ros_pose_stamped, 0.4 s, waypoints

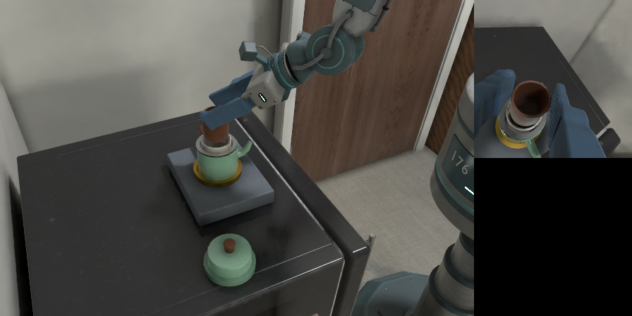R 620 -198 188, 64 -50 -58, -55 -83 10, 48. Base. Camera 792 487 635, -23 -74 -64, -96 29 0
pose: {position: {x: 0.6204, y: -0.1975, z: 0.1883}, orientation: {x: 0.857, y: -0.236, z: 0.423, w: 0.176}}
gripper: {position: 0.0484}
base: {forward: 0.0000, left: 0.0000, turn_left: 0.000}

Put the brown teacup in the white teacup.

pose: {position: {x: 0.6209, y: -0.1973, z: 0.1826}, orientation: {x: 0.857, y: -0.236, z: 0.423, w: 0.176}}
gripper: {position: 0.0387}
base: {forward: 0.0002, left: 0.0000, turn_left: 0.000}
